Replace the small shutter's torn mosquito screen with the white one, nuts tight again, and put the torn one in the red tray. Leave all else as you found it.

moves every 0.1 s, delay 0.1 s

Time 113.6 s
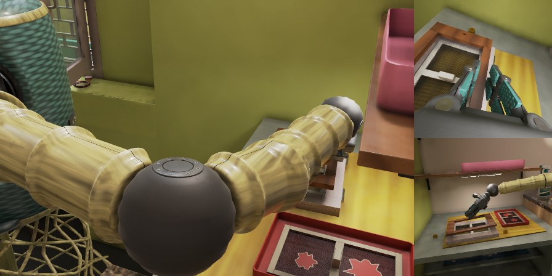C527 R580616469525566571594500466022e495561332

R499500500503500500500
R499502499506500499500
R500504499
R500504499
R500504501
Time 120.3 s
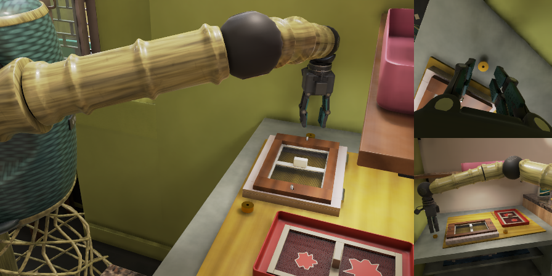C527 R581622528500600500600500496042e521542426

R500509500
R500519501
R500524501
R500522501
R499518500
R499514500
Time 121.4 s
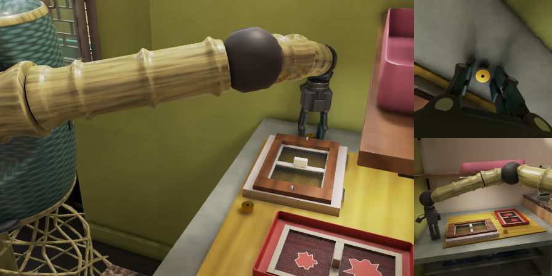C527 R581635528500600500600500496042e522549427

hold
hold
hold
hold
R500484500
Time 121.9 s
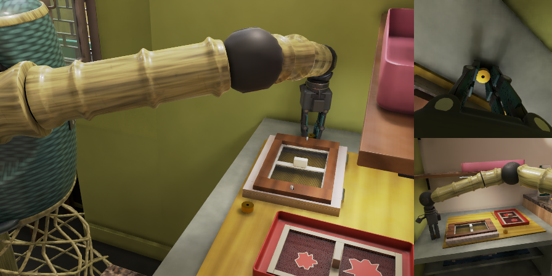C527 R581635528500600500600500496023e522549427

R500469500
R498461497
R496464492
R494474480
R490486468
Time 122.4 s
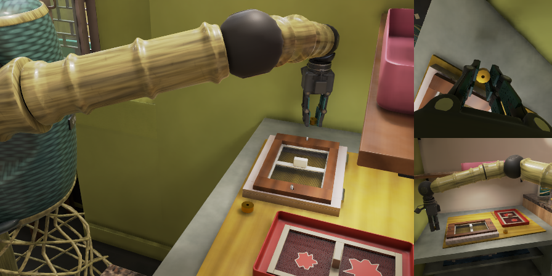C527 R580619526500600500600500496023e521541424

R485495460
R484499456
R486500461
R489500470
R494500484
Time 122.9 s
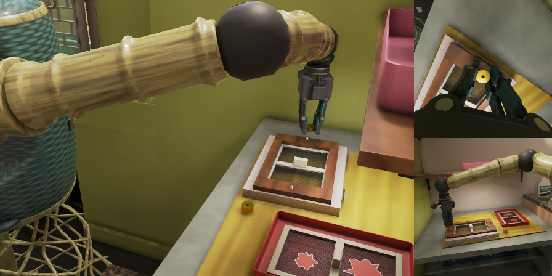C527 R573617505500600501600500496023e519535402

hold
R500500500
hold
R500500501
R501503507
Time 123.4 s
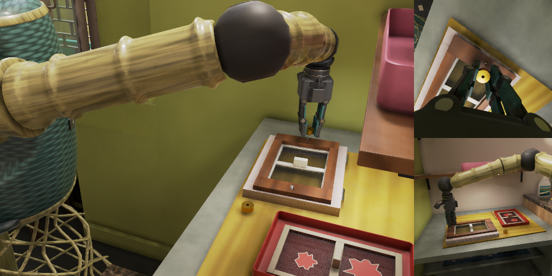C527 R572617502500600500600500496023e518534398

R501507513
R501507511
R500505504
R500504501
R500504500500499500500
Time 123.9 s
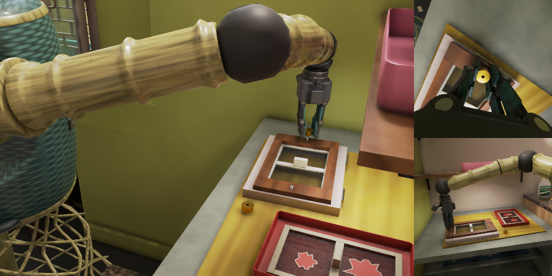C527 R573620506500600500600500496023e519536401

R500504501500492500500
R499503500500482500500
R499503500500467500500
R500503501500457500500
R500500501500468500500
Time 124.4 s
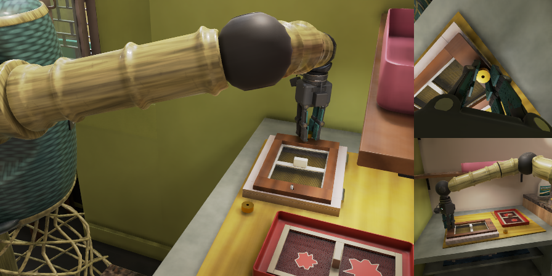C527 R573622506500600500592500540023e520540401

hold
hold
hold
R500501499
R500503499500503500500
R500502500500521500500
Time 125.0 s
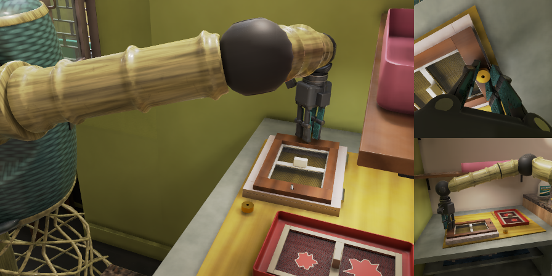C527 R573623506500600500587500549023e520540400

R500500500500540500500
R499500501500549500500
R499500501500550500500
R499500501500550500500
R500500501500550500500
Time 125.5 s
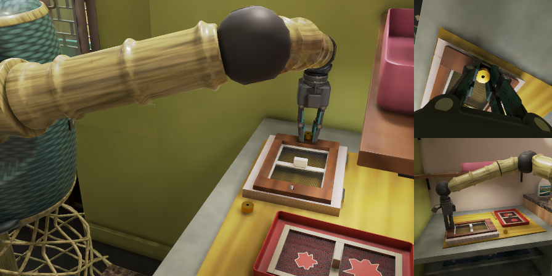C527 R573623506500600500597500475023e519536402

R500500501500550500500
R500500501500551500500
R499500502500550500500
R499500502500550500500
R499500502500550500500
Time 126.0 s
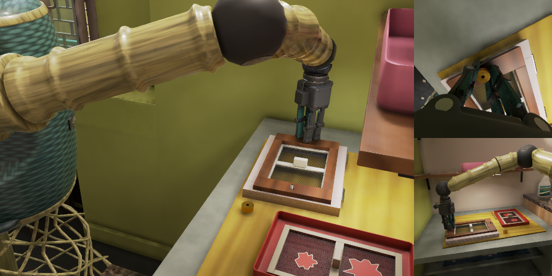C527 R573623506500600500528500404023e517528406

R499500502500551500500
R499500502500550500500
R500500501500550500500
R500500501500550500500e493482513
R500500502500551500500
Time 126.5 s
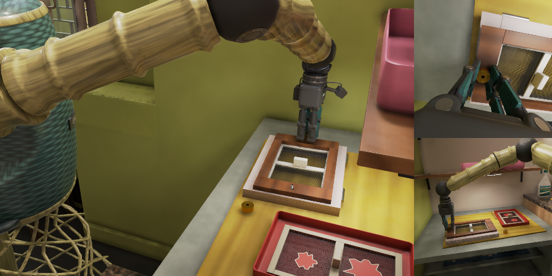C527 R573623506500600500447500415023e515522410

R499500502500551500500
R500500501500551500500
R500500501500550500500
R500500501500547500500
R500500501500529500500
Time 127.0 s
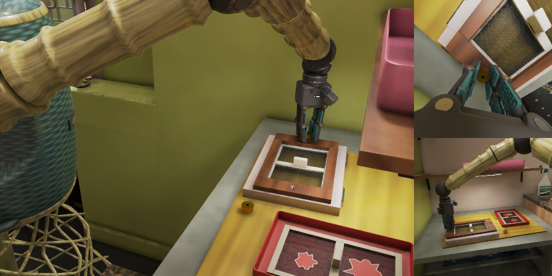C527 R573623506500600500400500501023e510511419

R500499501500511500500
hold
hold
R500500501500499500512
hold
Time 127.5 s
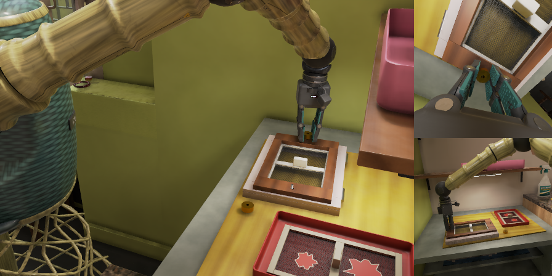C527 R573623506500600500401500511024e510510420

R500499500
hold
R500500500500496500500
R500500500500478500500
R500500500500458500500
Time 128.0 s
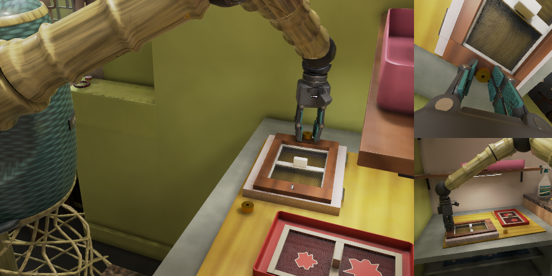C527 R573623506500600500400500497035e510512419

R500500499500448500500
R500500499500446500500
R500500500500446500500
R500500500500446500500
R500501500500447500500
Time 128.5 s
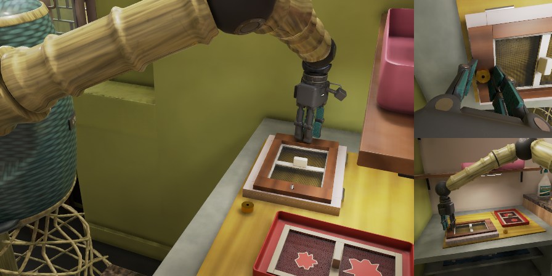C527 R573623506500600500448500414035e515521410

R500500499500447499500
R499500500500446500500
R500499500500446500500
R500501500500446500500
R500501500500446500500
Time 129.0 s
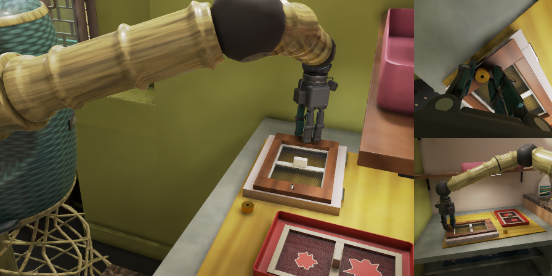C527 R573623506500600500535500406035e517528406

R500500500500446500500
R500499500500447500500
R499500500500447500500
R500500500500448500500
R500500500500449500500
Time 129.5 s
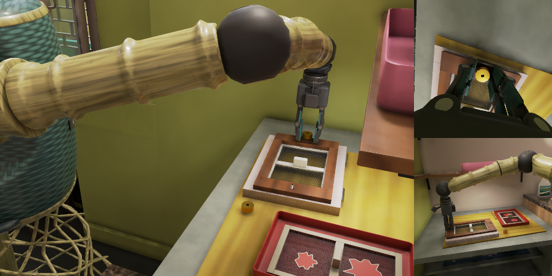C527 R573623506500600500598500479035e519536402

R500501500500449500500
R500500500500449500500
R500500500500449500500
R499500500500449500500
R500500500500449500500
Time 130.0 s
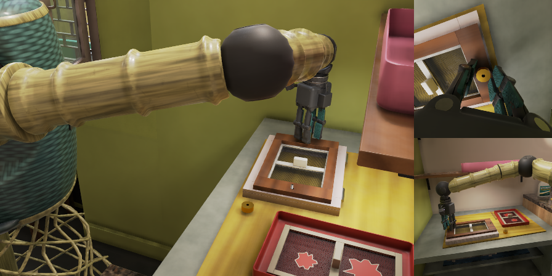C527 R573623506500600500574500567035e521542400

R500500500500448500500
R500500500499448500500
R499500501500449499500
R499499501500449500500
R500500500500458500500
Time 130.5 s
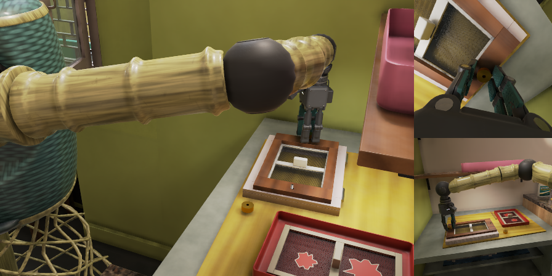C527 R573623506500600500487500599035e521547398

R500500500500479500500
R500500500500494500500
hold
R500500500500501500478
hold
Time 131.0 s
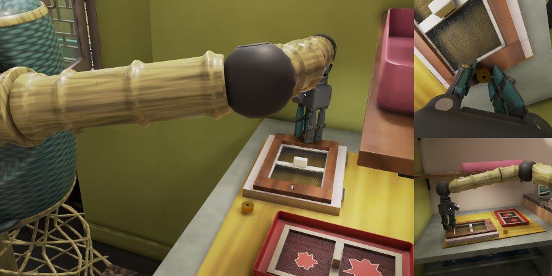C527 R573623506500600500459500591032e522549398

hold
hold
R500499500500510500500e499492502
R500499500500530500500
R500499501500546500500
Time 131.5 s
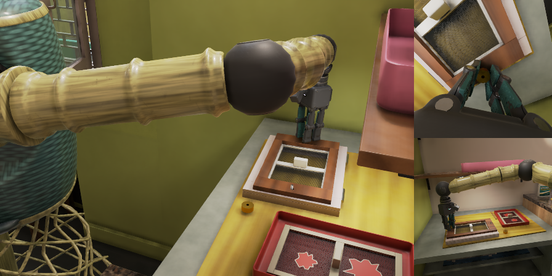C527 R573623506500600500470500596023e521547398

R499499501500553500500
R499499501500553500500
R499499501500553500500
R499499501500553500500
R499499501500553500500e497485506
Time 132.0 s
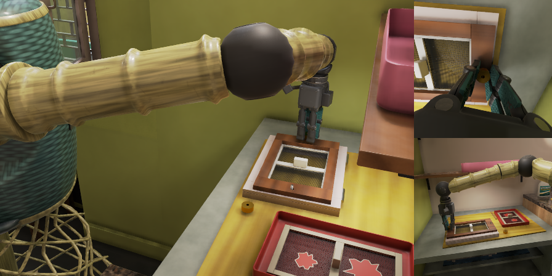C527 R573623506500600500562500578023e520542400

R499499502500553500500
R499499502500553500500
R500499501500553500500
R500499501500553500500
R500499501500553500500
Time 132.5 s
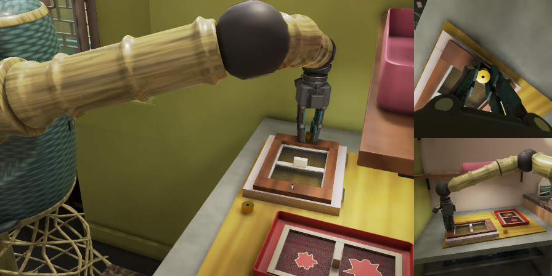C527 R573623506500600500600500491022e519535403

R500499501500553500500
R500499500500553500500
R500499500500554500500
R500499500500554500500
R500499500500553500500
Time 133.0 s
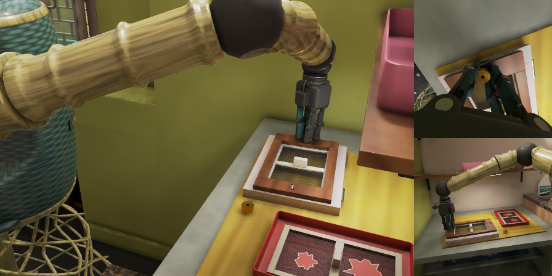C527 R573623506500600500546500411022e517527407

R500499500500552500500e493480511
R500498500500553500500
R500498501500555500500
R500498501500556500500
R500498501500556500500
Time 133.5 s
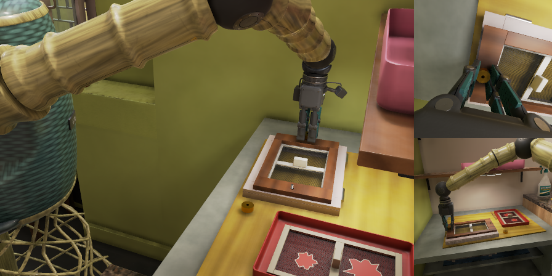C527 R573623506500600500450500413022e514518413

R500498501500555500500
R499498501500555500500
R499498501500556500500e487479522
R499498502500556500500
R499498502500543500500
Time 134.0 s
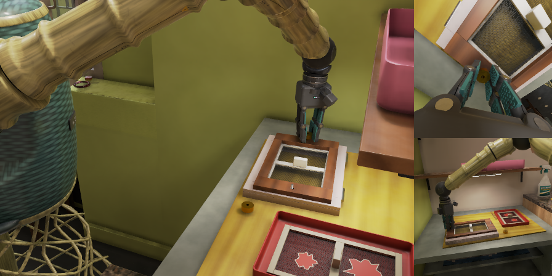C527 R573624506500600500400500500022e508508422

R500498501500521500500
hold
hold
R500498499
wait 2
R499497499
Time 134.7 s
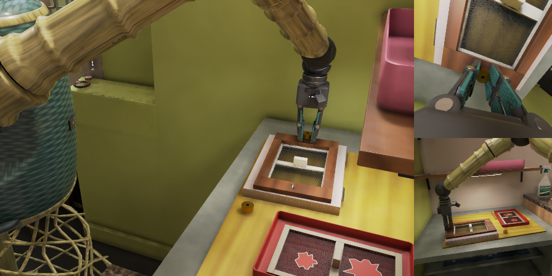C527 R573624506500600500404500528022e506505427

hold
hold
hold
R500497500499500500513
hold
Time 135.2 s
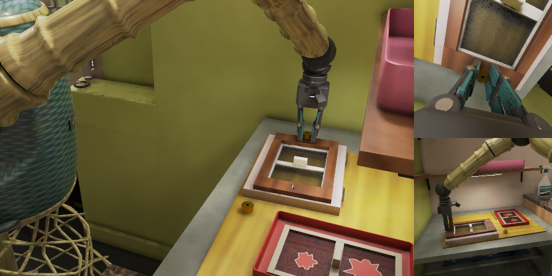C527 R573623506500600500404500528023e506504427

R499498500500500500500
hold
R500501500500496500500
R500500501500477500500
R500500500500458500500
